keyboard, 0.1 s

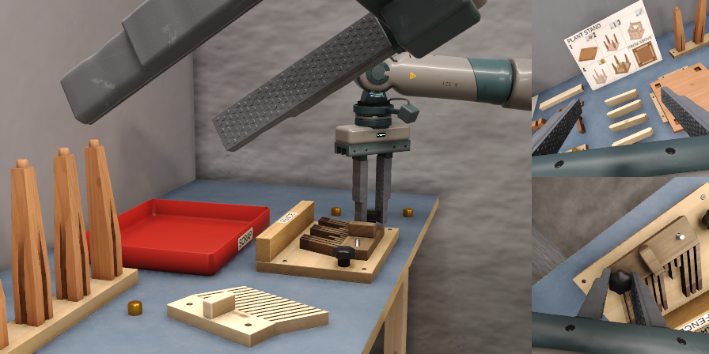R 186 340 1281, 0 100 0, -89 0 -45, 32. L -49 46 402, -80 55 25, 44 24 86, 128. Base. Camera 397, 0 20 98, 100 0 0

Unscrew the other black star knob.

R> q12 x32
